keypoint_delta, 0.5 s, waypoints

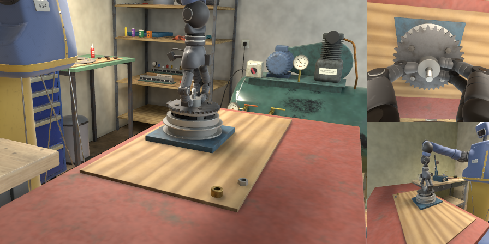R 37 261 1054, 0 100 1, 41 -1 91, 38, tips 0 -30 157, 15 30 158, -15 30 158. Camera 374, 1 29 96, 100 -3 0

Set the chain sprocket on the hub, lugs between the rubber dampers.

R499515516506494483493504456t500520493i500485495m500485495
